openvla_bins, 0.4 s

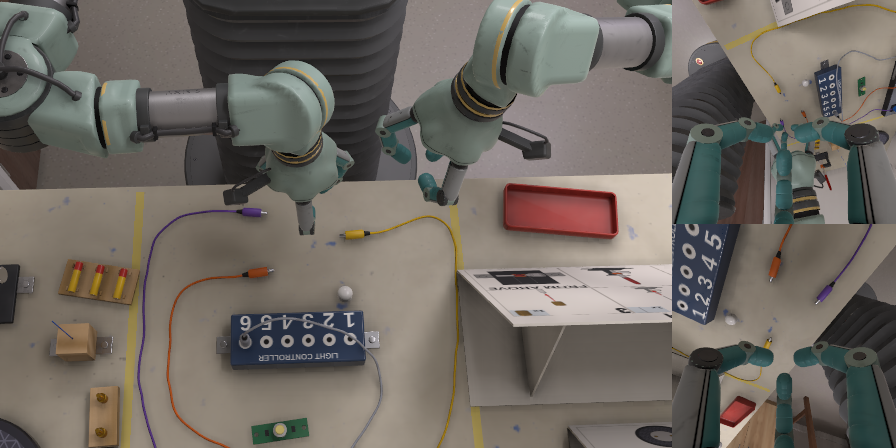R -36 -34 1027, 5 37 93, -4 -93 37, 25, tips 0 -21 132, 18 10 132, -18 11 132. L 95 -66 899, -29 39 87, 20 92 -34, 26, tips 0 21 132, 18 -11 133, -18 -10 133. Base. Camera 1055, 3 -38 -92

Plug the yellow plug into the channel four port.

168 142 158 127 113 124 46 128 128 128 128 128 128 128 128 128 168 94 121 129 116 133 48 128 128 128 128 128 128 128 128 128 128 128 128
